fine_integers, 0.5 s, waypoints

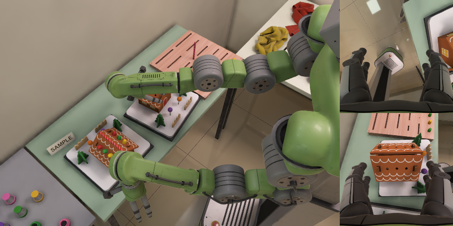R 620 -94 136, -9 -62 -78, -99 14 0, 126, tips 18 -74 147, 18 74 146, -18 74 146, -18 -74 147. L 460 338 135, 0 0 -100, 74 -67 0, 126, tips 18 74 147, 18 -74 147, -18 -74 147, -18 74 147. Base. Camera 236 586 1100, 21 -52 -83, -92 -38 0
61992,-9399,13619,16828,-19433,5852,12610,1828,-7374,14676,1842,7427,14637,-1842,7430,14628,-1842,-7431,14674,46013,33777,13516,28698,12701,-40,12610,1842,7400,14657,1842,-7407,14654,-1842,-7407,14654,-1842,7408,14653,0,0,0

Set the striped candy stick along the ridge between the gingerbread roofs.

60733,-15206,16548,16726,-19482,5819,9892,1829,-5840,14700,1842,5383,14676,-1842,5387,14666,-1842,-5604,14719,46026,33793,13504,28709,12706,-31,12610,1842,7400,14657,1842,-7409,14653,-1842,-7409,14653,-1842,7408,14653,1,-2,2
